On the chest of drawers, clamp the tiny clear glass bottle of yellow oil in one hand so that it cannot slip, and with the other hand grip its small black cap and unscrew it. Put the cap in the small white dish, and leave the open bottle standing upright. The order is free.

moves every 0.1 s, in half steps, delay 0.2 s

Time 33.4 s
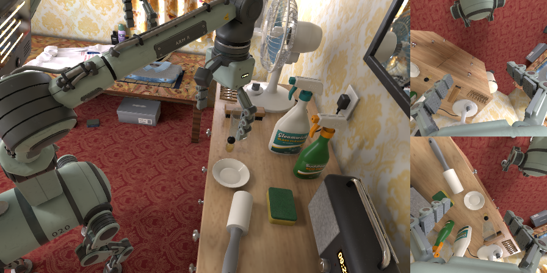C542 R516594369500600500436500577116e449558322 L458584456500600500436500577116e384558479

R506504513500518500500e515508502 L519524488498484492500
R508506518500526500500e520510505 L526534483495478488500
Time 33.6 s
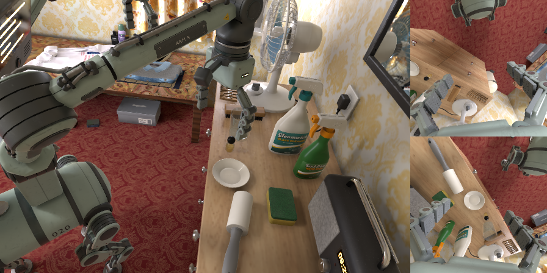C542 R516594369500600500438500578116e449558323 L459585456502600500434501575116e385560481

R510506522500532500500e520510509 L535542479495472485460
R510506527500538500460e520508514 L543548474492466482460
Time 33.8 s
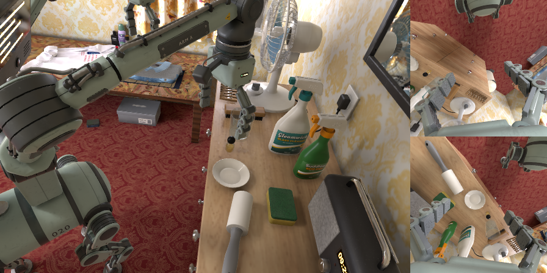C542 R517594370500600500442500582116e451558323 L461587455504600500430503572108e385561482

R513510530500544500460e521506516 L548556468490460478469
R515512534500548500460e520504521 L551560467486456476500
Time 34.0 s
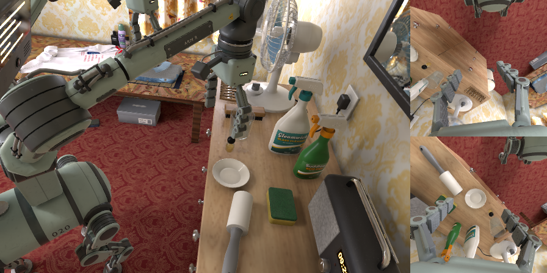C542 R518595373500600500457500590101e453559324 L466594452512599498421510561076e385561484

R516512537502550501466e522504522 L554560466483454474500
R516512537503552499500e519504523 L555558465480454475500
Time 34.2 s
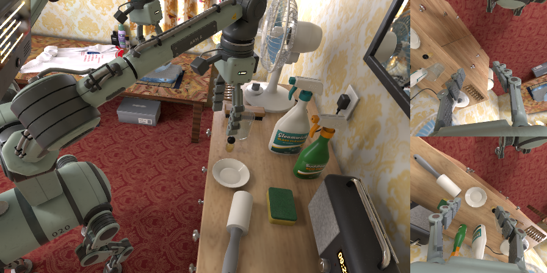C542 R520596377500600499474501596073e456560326 L471600448521598497414520547061e384562485

R515514534501552498500e519506523 L553554464477456475500
R515514534500552500500e521508524 L551552463477456475500
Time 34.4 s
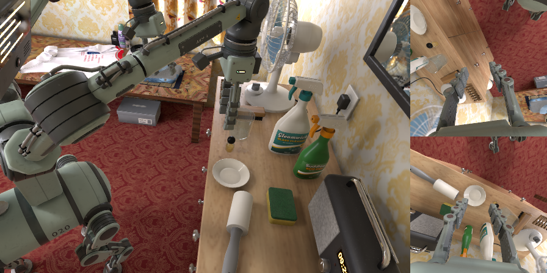C542 R522597381500600500493500600046e458560329 L477607444531595495409531529051e384562486

R514516536500552500500e522508522 L550548464474458476500
R515518534500552500500e520508521 L550546464470458476500
